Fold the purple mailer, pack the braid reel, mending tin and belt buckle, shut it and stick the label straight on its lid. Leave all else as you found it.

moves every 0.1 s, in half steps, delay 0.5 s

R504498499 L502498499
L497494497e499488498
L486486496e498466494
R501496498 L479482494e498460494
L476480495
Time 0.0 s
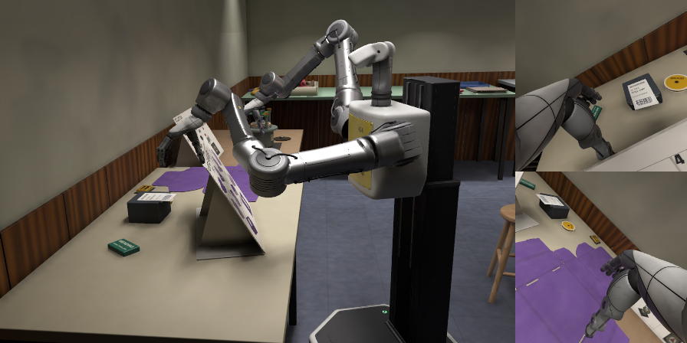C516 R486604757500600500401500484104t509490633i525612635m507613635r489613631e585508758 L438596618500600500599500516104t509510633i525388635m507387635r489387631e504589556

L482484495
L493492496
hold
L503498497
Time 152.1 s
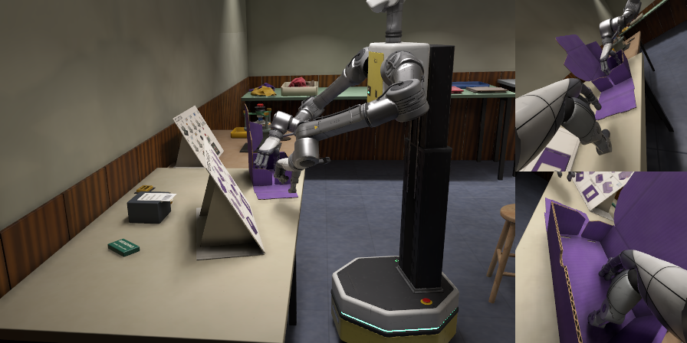C516 R508648763498600500436499423075t511505634i525597635m507597635r489597631e563597862 L521635666487595528540531414054t512492634i519401636m505442615r488455601e607552606

hold
Rm500510502 Li499500500m500507500r500499500
Li496500500m498528494r499521500
Li494500500m499554474r499555484
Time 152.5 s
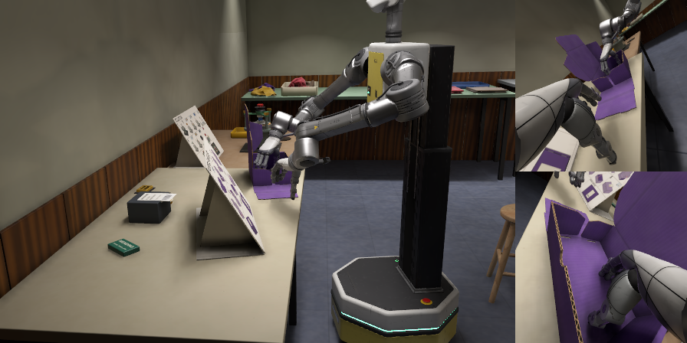C516 R508648763498600500436499423076t511505634i525597635m507597635r489597631e564597862 L521635666487595528540531414104t509509633i524389635m506390636r487394633e607552606

Li493500500m500556451r500564457
Rt501507501m500510501 Lm501535457r501545442
Lr502516456
Lm501503492
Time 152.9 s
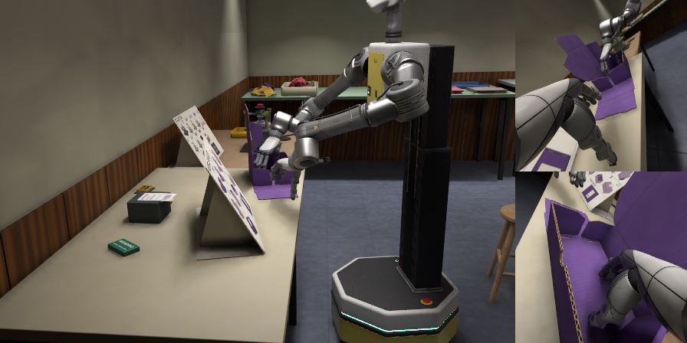C516 R508648763498600500436499423076t511505634i525597635m507597635r489597631e564597862 L521635666487595528540531414101t509510633i523387635m506397635r488392632e607552606

Lm500501494
Lt501497501i500504501m500500495
L493502510500496500500t501494501i500509502r500500499
L484504523501490498500t502491501i500512501
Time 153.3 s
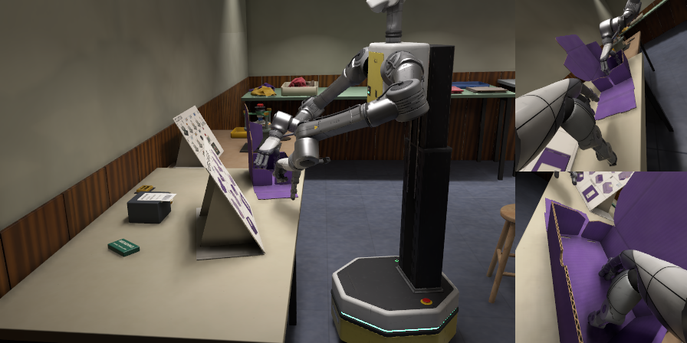C516 R508648763498600500436499423075t511505634i525597635m507597635r489597631e563597862 L521635666487595528540531414074t509510633i517388634m506452586r489457577e607552606

L479506533501486498500t502490500i500512500e476494505
L477506536501484498500t502490499i500510498
L477506536501484498500t502491498i500510495
Rm500509502 L477508536501484498500t502491495i500510492
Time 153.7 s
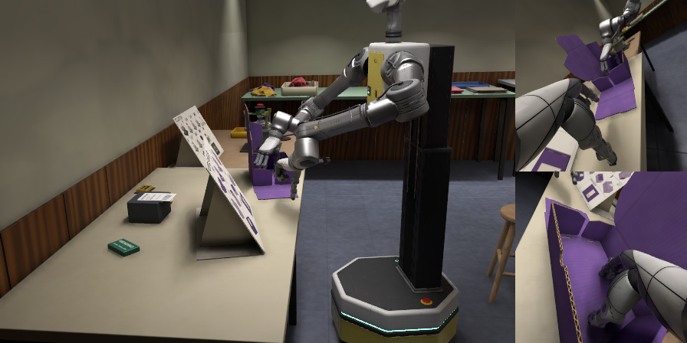C516 R508648763499600500436499423075t511505634i525597635m506597635r489597631e563597862 L521635666486595528541531414069t509507634i516392635m506453581r490456572e606552606

L479510533501484498500t502490492i500510490
L482510530501486498500t502490490i500510493
L486514525501490498500t502490493i500506496
L490518522t502491496i500504499
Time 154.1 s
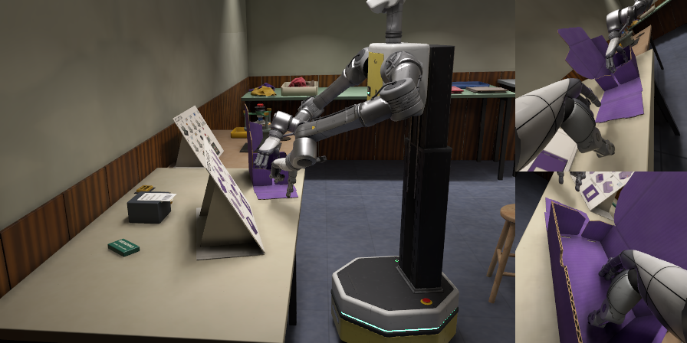C516 R508648763499600500436499423075t511505634i525597635m506597635r489597631e563597862 L516637674486595528551531420046t512493633i517409632m506453580r490456571e601551608

L492522517i500503500
L496524514t499501503i501505499m500500499
L499526511t499507503i500501500m501500500
Rt501507500 L499526511t499504499i500501500
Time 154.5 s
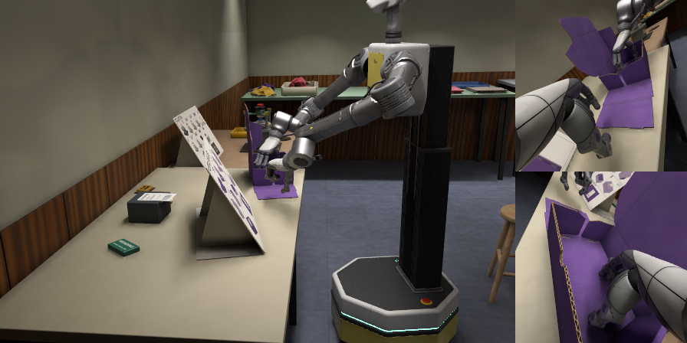C516 R508648763499600500436499423075t511505634i525597635m506597635r489597631e563597862 L513639679485595528558531425029t514482623i517420624m506453580r490456571e595550610

L498518507t501498498
L499508504
Lt501495499m499500500
Lt501495499i501505499m499500499
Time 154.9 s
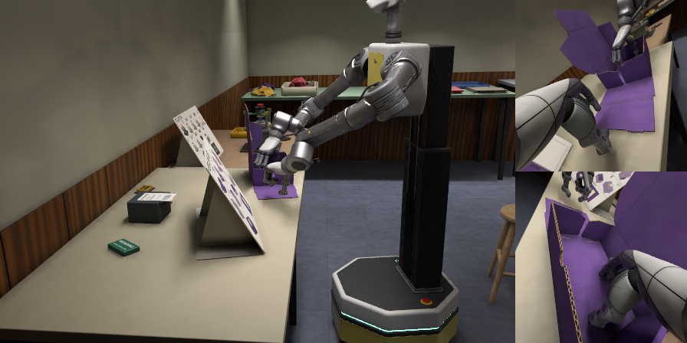C516 R508648763499600500436499423075t511505634i525597635m506597635r489597631e563597862 L512645682485595528559531425027t514481625i517424623m507453580r490456571e592553611

Lt500499500i500499500m499500500
Lt500499500i500499500
L501506502
L499514504
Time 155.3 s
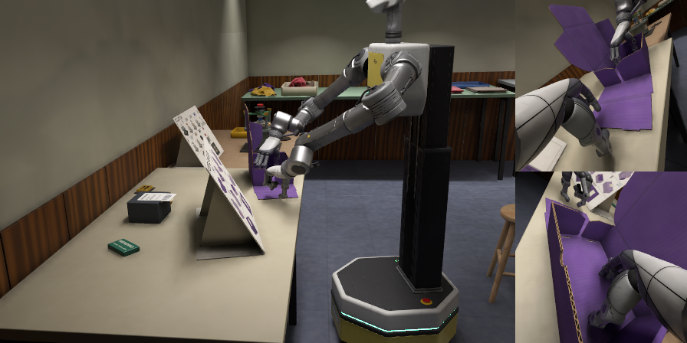C516 R508648763498600500436499423075t511505634i525597635m506597635r489597631e563597862 L512646683485595528559531425024t515478622i517424624m507453580r490456571e591555612

L499520504
L499520504
Rm500508503 L498514507
L499506511
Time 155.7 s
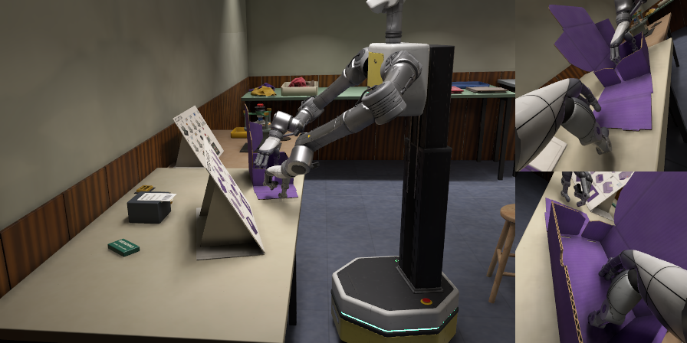C516 R508648763498600500436499423075t511505634i525597635m506597635r489597631e563597862 L512647683485595528559531425021t515476622i517424623m506453580r490456571e591555612

L498504513
Rt501507501 L498504515
L499504511
Rm500508502 Lt500500501
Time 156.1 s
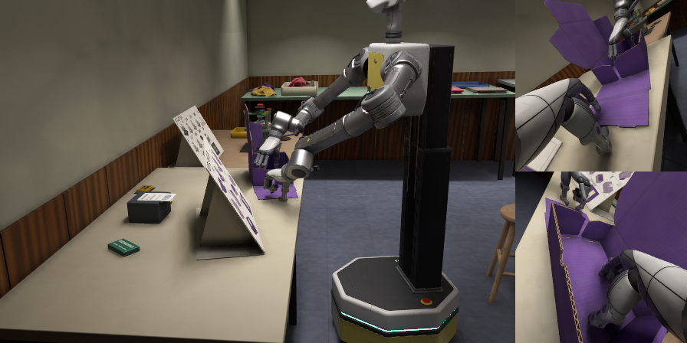C516 R508648763498600500436499423075t511505634i525597635m506597635r489597631e563597862 L512650684485595528559531425021t516475622i517424623m506453580r490456571e591558613

Lt500500501
Rm501509501
hold
Lt500500501
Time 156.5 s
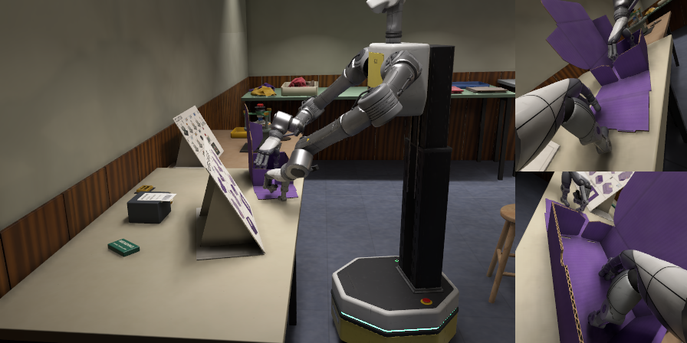C516 R508648763498600499436498423075t511505634i525597635m506597636r489597631e564598862 L511650686485595527559531425021t515476621i517424623m506453580r490456571e588556614

Lt500500502
L499500504
Rt501507500m500508501 L499496504
L500494506503500503500
L501488504506500505500
L501486504508500506500
L501484504508500506500t501497499
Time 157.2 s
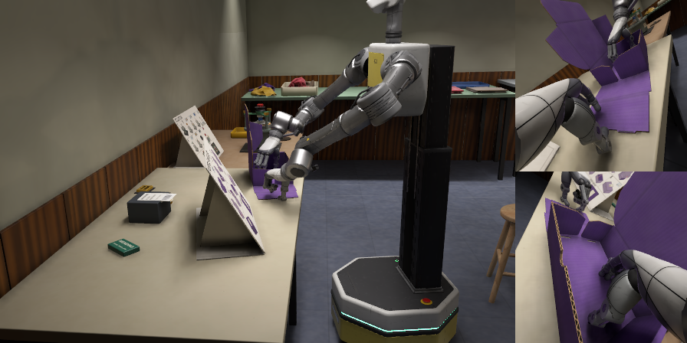C516 R508648763498600500436499423075t511505634i525597635m507597635r489597631e563597862 L511650686485595527559531425021t515475623i517424623m506453580r490456571e588556614

L501482504508500506500
L501480504510500507500t501496498
L501478504510500507500
Rm500508502 L502476506510500507500t501496498
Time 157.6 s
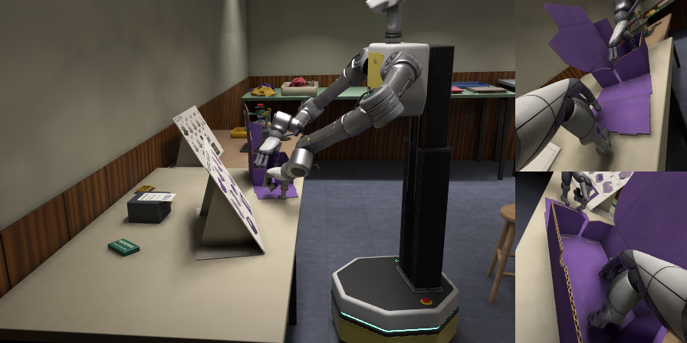C516 R508648763499600500436499423076t511505634i525597635m507597635r489597631e563597862 L511648686483594530558534426023t515477624i517424623m506453580r490456571e592558612

L500472508508500506500
L499470511506500505500
L498468513505500503500t501497499e499482496
L498464515t501497500e492468494
